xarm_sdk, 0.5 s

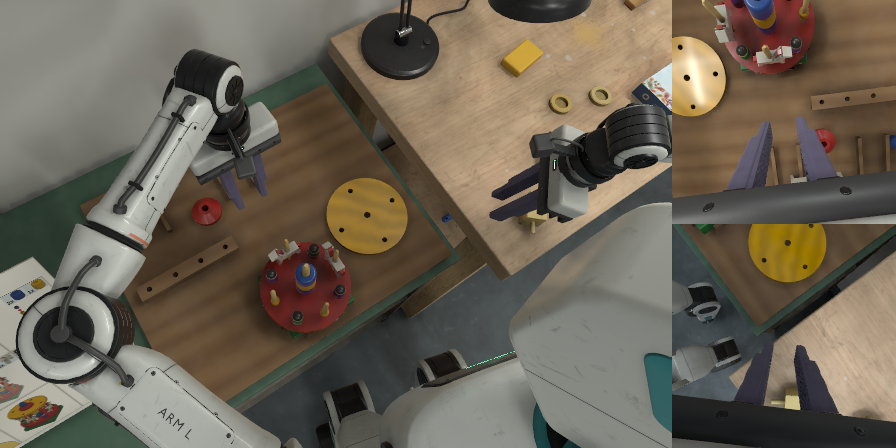R 368 -173 153, 13 23 -97, 87 -50 0, 28. L 504 229 156, -12 -4 -99, -28 96 -1, 32. Base. Camera 177 234 871, 31 -17 -94, -31 -95 7
right.set_servo_cartesian([368.3, -172.7, 153.0, -179.9, -15.1, 60.1])
right.set_gripper_position(188)
left.set_servo_cartesian([504.1, 228.9, 156.1, -179.6, -7.4, -164.1])
left.set_gripper_position(213)
base.move(0.0, 0.0, 0.0)

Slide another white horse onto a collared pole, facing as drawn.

right.set_servo_cartesian([368.3, -172.8, 152.7, -179.9, -15.1, 60.0])
left.set_servo_cartesian([610.7, 335.9, 103.1, -179.9, 6.1, -163.1])
